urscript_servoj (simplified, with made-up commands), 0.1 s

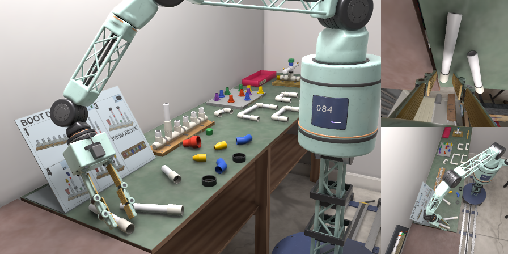R joints 38 76 66 37 62 38, 831 -394 44, 12 59 -80, -98 19 0, 55. Torso joints 345. Base. Camera 1495 327 650, -77 -53 -34, -55 83 -6
servoj([0.6623, 1.3299, 1.1508, 0.6533, 1.0893, 0.6634])
rq_move(175)
set_torso([0.345])
set_base([0.000, 0.000, 0.0000])

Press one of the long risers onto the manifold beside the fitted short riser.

servoj([0.6554, 1.3388, 1.1533, 0.6606, 1.0776, 0.6593])
rq_move(233)
